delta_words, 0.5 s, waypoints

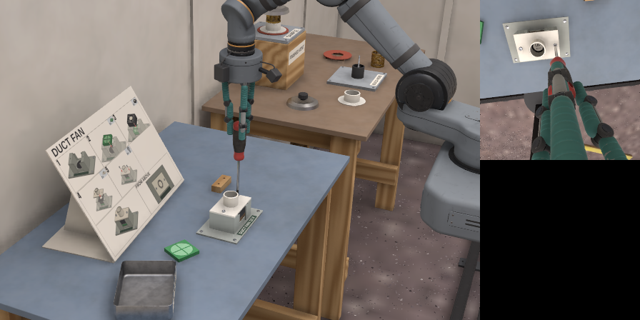R 11 730 1598, 0 100 0, -24 0 97, 31. Base. Camera 1792, 1 45 89, 100 -2 0

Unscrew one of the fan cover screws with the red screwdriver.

R down 2 away 3 ccw 68 close 31
